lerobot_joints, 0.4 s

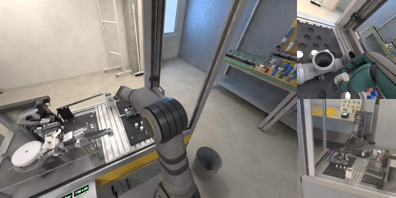R joints -5 17 1 102 -41 53 88, 517 -41 88, -2 3 -100, 51 -86 -3, 14, tips 12 27 104, 18 54 105, 3 53 105. Torso joints 496. Base. Camera 16 123 618, 69 -33 -65, -43 -90 0
{"j1.pos": -5.0, "j2.pos": 16.9, "j3.pos": 0.5, "j4.pos": 101.6, "j5.pos": -40.9, "j6.pos": 52.8, "j7.pos": 87.7, "grip.pos": 18, "thumb_x.pos": 12.4, "thumb_y.pos": 26.6, "thumb_z.pos": 104.2, "index_x.pos": 17.9, "index_y.pos": 53.9, "index_z.pos": 105.2, "middle_x.pos": 3.0, "middle_y.pos": 52.7, "middle_z.pos": 105.2, "t1.pos": 495.8, "forward.pos": 0.0, "left.pos": 0.0, "turn_left.pos": 0.0}

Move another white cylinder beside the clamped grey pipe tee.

{"j1.pos": 2.9, "j2.pos": 26.6, "j3.pos": 1.2, "j4.pos": 75.2, "j5.pos": -30.1, "j6.pos": 62.5, "j7.pos": 66.1, "grip.pos": 0, "thumb_x.pos": 12.7, "thumb_y.pos": 32.2, "thumb_z.pos": 102.7, "index_x.pos": 17.1, "index_y.pos": 50.5, "index_z.pos": 104.1, "middle_x.pos": 3.2, "middle_y.pos": 50.2, "middle_z.pos": 104.4, "t1.pos": 495.8, "forward.pos": 0.0, "left.pos": 0.0, "turn_left.pos": 0.0}
